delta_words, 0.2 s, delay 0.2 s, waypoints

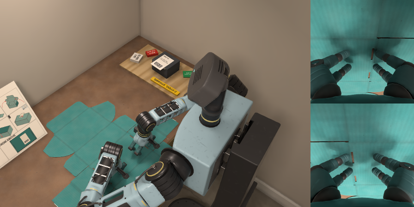R -43 1297 888, -10 99 9, -65 0 -76, 47, tips 19 -33 120, 19 30 121, -19 30 121, -19 -30 121. L -170 1298 739, -11 99 9, -64 0 -77, 51, tips 19 34 121, 19 -33 121, -19 -33 121, -19 33 122. Base. Camera 1311, 1 74 67, 100 -2 0

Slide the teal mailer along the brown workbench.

R down 9 away 1 tipaway 0 close 1t500500498i500501498m500501498r500499498 L down 8 tipaway 0 open 6t500503498i500494498m500497498r500504497 B500500500
